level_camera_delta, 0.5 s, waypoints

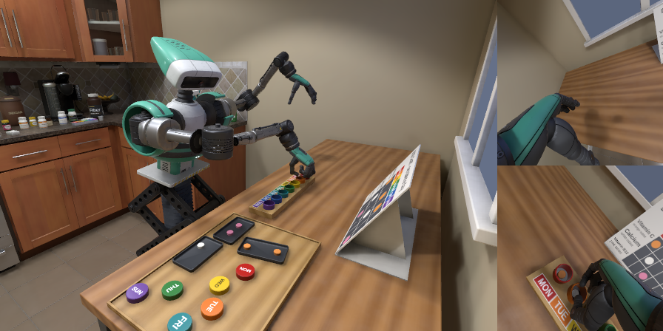R 214 426 1024, -12 99 4, 97 13 -23, 8, tips 17 30 107, 18 62 108, 6 44 69, -10 41 61, -22 40 55. L 258 155 1334, 1 100 0, -100 1 1, 96, tips 15 12 123, 21 -106 124, 4 -106 125, -13 -107 122, -28 -104 102. Base. Camera 464, 0 34 94, 100 0 0

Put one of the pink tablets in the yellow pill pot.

R500500500500500500505t500497500i499504499m500500506r500499504l501499504 L500500500 B500500500
